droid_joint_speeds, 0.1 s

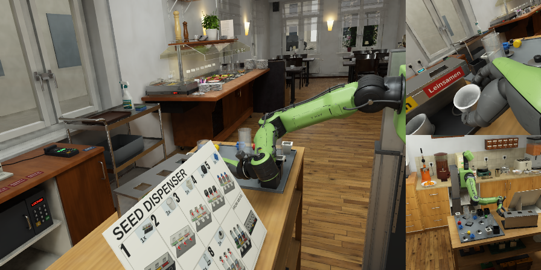R joints -13 68 107 -112 170, 346 -645 72, 41 -75 -52, -83 -54 13, 41, tips 15 18 124, 23 74 125, 6 73 125, -10 43 56. Torso joints 657. Base. Camera 1128 -199 519, -83 -47 -30, -47 88 -8

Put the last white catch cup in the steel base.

[0.49, -0.27, -0.57, 0.22, -0.09, 0.73, 0.000, 0.000, 0.000, 0.000, 0.000, 0.000, 0.000, 0.000, 0.000, 0.000, 0.000, 0.000, 0.000, 0.000, 0.000, 0.00]
